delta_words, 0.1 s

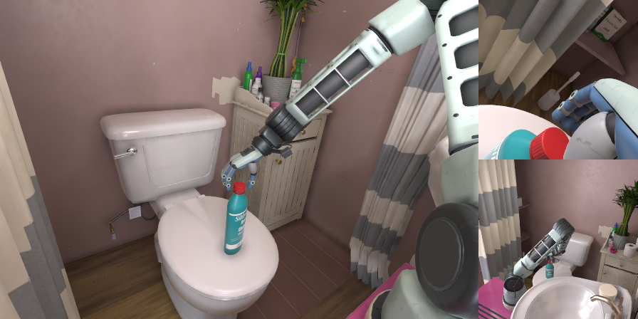R 33 364 598, -5 100 -6, -96 -6 -27, 49, tips 13 9 104, 17 70 106, 3 70 105, -10 70 103, -24 73 92. Camera 603, 4 43 90, 100 -9 0

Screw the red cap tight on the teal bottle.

R right 2 up 2 away 2 tipnear 4 ccw 22 tipleft 5 open 1t500499500i500500500m500500500r500500500l500500500
